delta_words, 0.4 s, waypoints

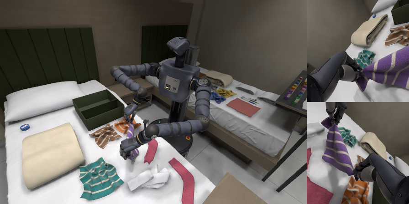R -110 696 767, 0 100 0, -75 0 -66, 0, tips 15 42 125, 22 51 126, 5 50 127, -12 47 122, -28 49 109. L -103 701 506, -16 99 -3, 98 16 14, 0, tips 15 -37 125, 22 -51 126, 3 -48 126, -12 -47 121, -28 -49 109. Base. Camera 1437, 4 56 83, 100 -7 0

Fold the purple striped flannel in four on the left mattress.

R left 25 down 20 cw 1t506542475i496476488m500486492r500501500l500501500 L left 30 down 30 tipaway 1 ccw 1 tipright 2t506456475i497525487m503513493r500500500l500500500 B501500500
